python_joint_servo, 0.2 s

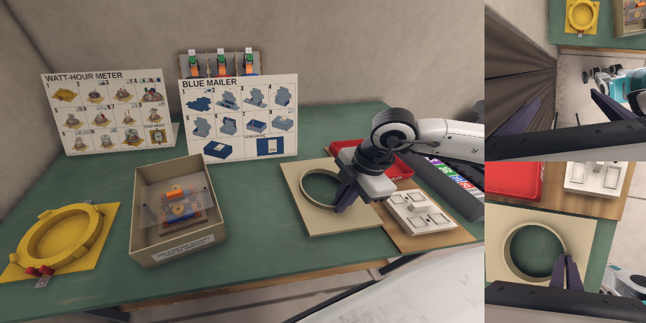R joints 79 90 -87 130 -95 84 -38, 313 -376 46, 1 -1 -100, -98 20 -1, 6. L joints 150 -8 73 97 27 99 76, 139 506 413, 0 0 -100, 0 -100 0, 128. Torso joints 374. Base. Head -20 44. Camera 148 -29 487, 68 -25 -69, -34 -94 0
right.servo_j([1.385, 1.574, -1.512, 2.272, -1.665, 1.468, -0.670])
right.gripper.move(0.006)
left.servo_j([2.615, -0.133, 1.283, 1.689, 0.472, 1.721, 1.327])
left.gripper.move(0.128)
torso.move(0.374)
base.move(0.000, 0.000, 0.000)
head.move(-0.350, 0.768)

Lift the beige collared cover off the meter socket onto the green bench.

right.servo_j([1.356, 1.575, -1.531, 2.278, -1.709, 1.424, -0.660])
right.gripper.move(0.000)
left.servo_j([2.615, -0.132, 1.283, 1.690, 0.472, 1.719, 1.326])
